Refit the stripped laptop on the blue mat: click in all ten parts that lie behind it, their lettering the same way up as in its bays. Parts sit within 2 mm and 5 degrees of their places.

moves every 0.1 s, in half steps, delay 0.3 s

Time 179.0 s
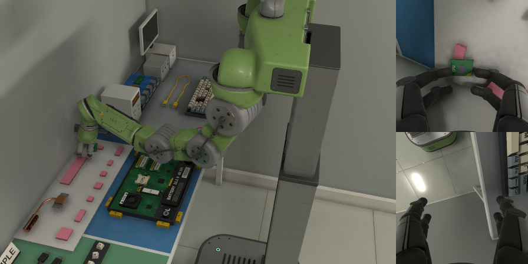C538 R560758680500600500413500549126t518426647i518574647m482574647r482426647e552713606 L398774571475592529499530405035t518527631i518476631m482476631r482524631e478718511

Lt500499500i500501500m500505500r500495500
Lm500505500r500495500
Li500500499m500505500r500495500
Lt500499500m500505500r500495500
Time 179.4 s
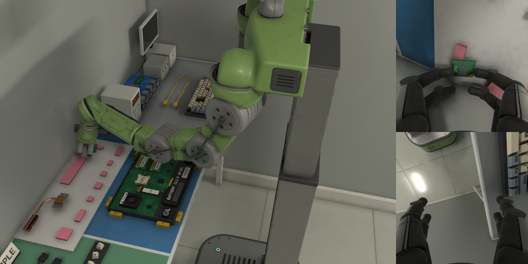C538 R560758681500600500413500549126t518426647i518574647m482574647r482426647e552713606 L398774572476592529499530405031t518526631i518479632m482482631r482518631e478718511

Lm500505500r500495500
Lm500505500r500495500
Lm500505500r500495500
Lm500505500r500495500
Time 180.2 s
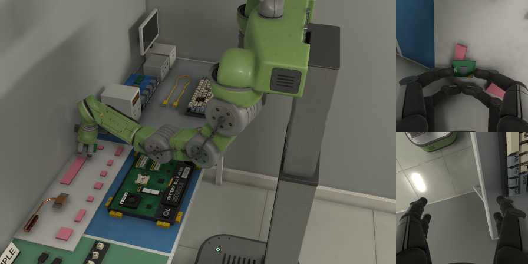C538 R560758681500600500413500549126t518426647i518574647m482574647r482426647e552713606 L398774572475592530499531405031t518525630i518478631m482493631r482507631e478718511

Li500511495
hold
L504502502
L504490500
L504476498502498500500
L511456489500492500500t500493497i500509496m500504497r500495497
L527450477496484500500t500495498i500507498m500502499r500498499
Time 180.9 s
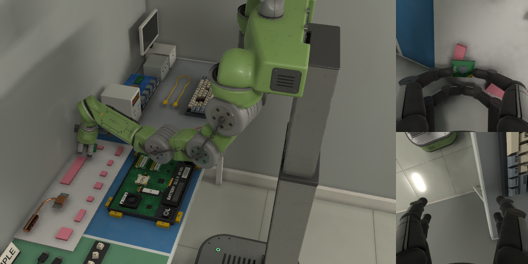C538 R560758681500600500413500549126t518426647i518574647m482574647r482426647e552713606 L398774572476592530499531405030t518524631i518478631m482494629r482506629e478718511

L547462461492470499500i500506498
L564478447490458499500i500508497
L580492437488448497500t500494497i500509496m500504498r500496498
L587500429484440496500t500493497i500510496
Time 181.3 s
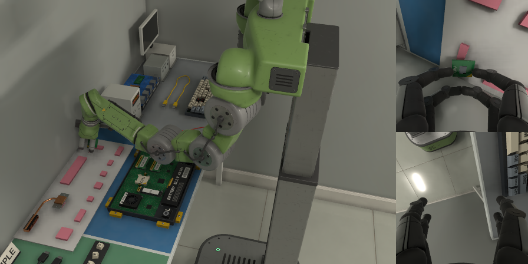C538 R560758681500600500413500549126t518426647i518574647m482574647r482426647e552713606 L401767570474592528505530405030t518524631i518478631m482494629r482506629e481718510

L589504426484438496500t500493496i500511495m500505497r500495497
L589504424485438494500t500492496i500512495m500506497r500494497
L589504424485438492500
L589504426485438490500i500511495
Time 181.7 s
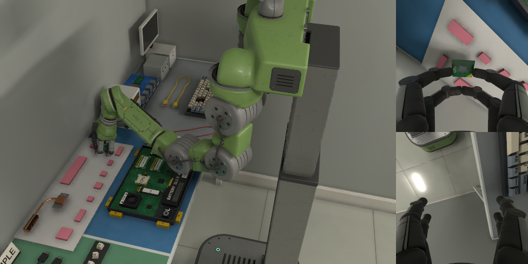C538 R560758681500600500413500549126t518426647i518574647m482574647r482426647e552713606 L417764557468594509540522411030t518524631i518477632m482494629r482506629e496723504

L585504427487440488500
L578504430487444488500
L569508439489452489500
L558514450491460491500
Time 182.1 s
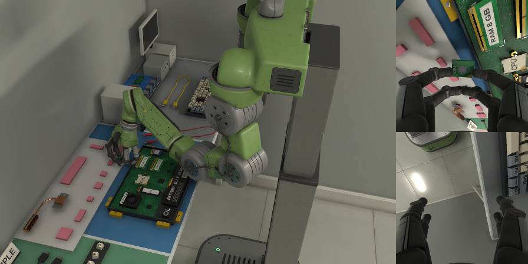C538 R560758681500600500413500549126t518426647i518574647m482574647r482426647e552713606 L436765540474595486577512437030t518524631i518477632m482494629r482506629e507723497

L540524464495472493500
L523528478496482496500e509508491
L512520487t501494497i500508497m500503498r500497498
Lt501495497i500506497m500501499r500499499
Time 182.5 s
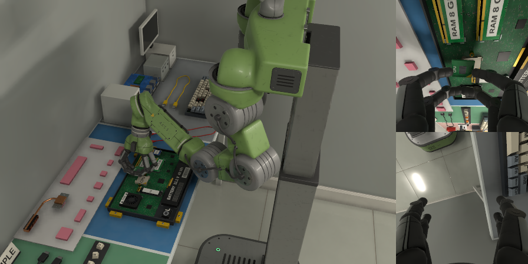C538 R560758681500600500413500549126t518426647i518574647m482574647r482426647e552713606 L452767527488595472595502468030t518524631i518477632m482494629r482506629e514718491

hold
hold
L500502498498498502500t500496498
L498504498498498504500
